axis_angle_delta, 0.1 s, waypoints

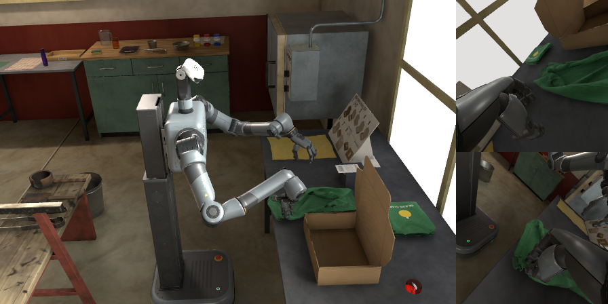R 480 -251 40, 1 -5 -100, -9 99 -6, 0, tips 16 36 124, 24 51 125, 6 52 125, -13 48 121. L 611 67 133, 8 -4 -100, -89 46 -9, 52, tips 17 -12 124, 27 -81 125, 6 -81 125, -16 -81 121. Base. Camera 246 -1768 1210, -1 88 -48, 100 -2 -4

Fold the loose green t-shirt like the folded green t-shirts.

right position: -0.5 1.5 1.5; rotation: -1.00 0.02 -0.02 1.5; thumb: 0.5 3.4 -1.7; index: -0.2 -2.2 -1.1; middle: 0.0 -1.1 -0.6; ring: -0.1 0.0 0.0
left position: 0.0 0.0 0.0; gripper: 5.2; thumb: 0.0 -0.1 0.0; index: 0.0 0.0 0.0; middle: 0.0 0.0 0.0; ring: 0.0 0.0 0.0
base: 0.1 0.0 0.0
